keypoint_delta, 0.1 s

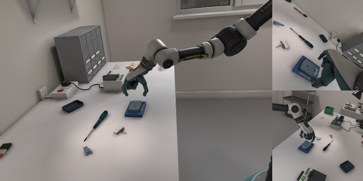R -41 416 832, 0 100 0, -98 0 18, 44, tips 14 7 121, 15 88 122, 6 44 75, -10 40 66, -21 39 59. Camera 1249, -4 43 90, 100 9 0

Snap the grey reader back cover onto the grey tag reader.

R507477500505500499496500500t500499500i500500500m500500500r500500500l500500499
